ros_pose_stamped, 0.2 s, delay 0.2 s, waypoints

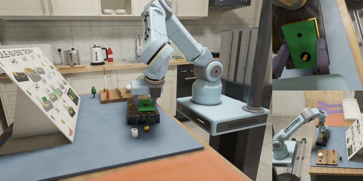R 454 208 71, -11 -43 -89, -97 23 0, 55. Base. Camera 669 757 279, -26 -93 -27, -96 28 -4
pose: {position: {x: 0.4542, y: 0.2085, z: 0.0709}, orientation: {x: 0.602, y: -0.765, z: 0.142, w: 0.180}}
gripper: {position: 0.0551}
base: {forward: 0.0000, left: 0.0000, turn_left: 0.000}

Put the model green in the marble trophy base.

pose: {position: {x: 0.4535, y: 0.2087, z: 0.0627}, orientation: {x: 0.601, y: -0.764, z: 0.146, w: 0.184}}
gripper: {position: 0.0454}
